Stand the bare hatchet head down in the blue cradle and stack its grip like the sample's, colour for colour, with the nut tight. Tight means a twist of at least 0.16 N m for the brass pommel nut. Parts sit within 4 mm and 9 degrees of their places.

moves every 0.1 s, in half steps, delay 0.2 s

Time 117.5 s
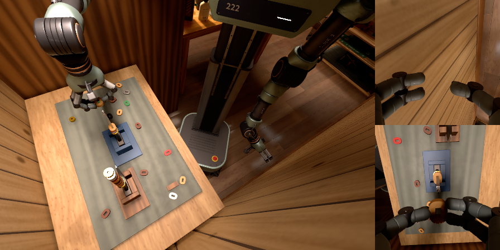C560 R437624338499600500414499450018t500482629i512518630m488518630e427570417 L627730334564569465487554583033t500526630i512476631m488476631e604615377

hold
R505504492501500502500
R510508481503498503500
R515510477
R513510483503500501500
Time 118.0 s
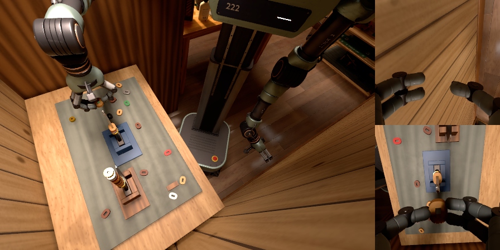C560 R437624337499600500414499450018t500482629i512518630m488518630e428573416 L627730334564569465487554583033t500526630i512476631m488476631e604615377

R509512490503500501500
R506512498
R503512503
R501516504
R503524501
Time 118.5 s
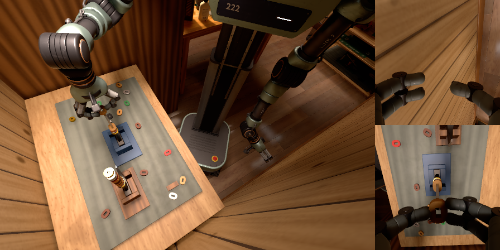C560 R439627333498600502414500449018t500482629i512518630m488518630e438589409 L627730333564569465487554583033t500526630i512476631m488476631e604615377

R502532499
R503542501
R503550501
R503554501
R503552501
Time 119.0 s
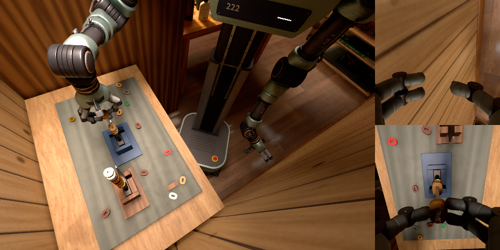C560 R439635333499600502414500449018t500482629i512518630m488518630e442593410 L627730334564569465487554583033t500526630i512476631m488476631e604615377

R501538502
R501522502
R501510502
R503506501
hold
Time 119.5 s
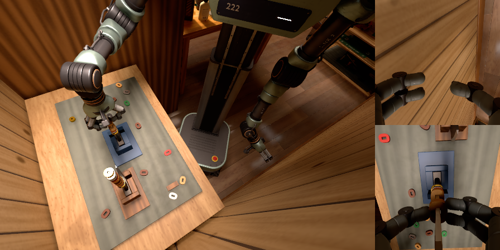C560 R439647333498600502414500449018t500482629i512518630m488518630e449598410 L627730334564569465487554583033t500526630i512476631m488476631e604615377

hold
hold
R503494501t500507497i500493497m500493497
R501490502t500500499i500499500m500499500
R498476507500504496500t500498500i500501500m500501500
R493468515503510490500t500497500i500503500m500503500
